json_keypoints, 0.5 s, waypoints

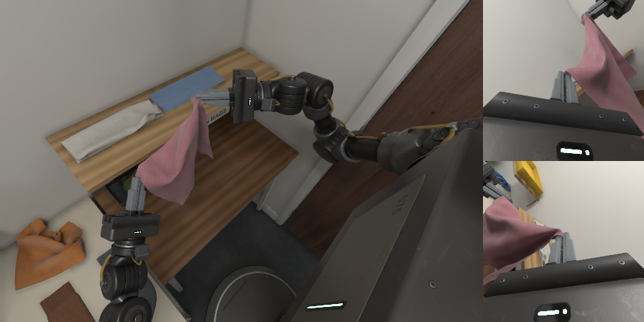R 531 -95 515, 62 79 -3, 23 -15 96, 2. L 524 103 381, 57 -67 48, -27 -70 -67, 2. Camera 224 172 868, 30 -49 -82, -73 -67 13
{"right": {"points": [456.7, -189.7, 518.9, 528.4, -93.9, 504.9, 533.5, -97.1, 525.9]}, "left": {"points": [455.9, 183.4, 323.4, 520.9, 95.2, 373.6, 526.7, 110.5, 388.2]}}

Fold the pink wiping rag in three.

{"right": {"points": [462.8, -215.2, 450.3, 535.0, -119.9, 436.3, 539.8, -122.8, 455.8]}, "left": {"points": [459.7, 195.8, 327.1, 529.9, 100.0, 346.9, 535.8, 109.8, 363.3]}}
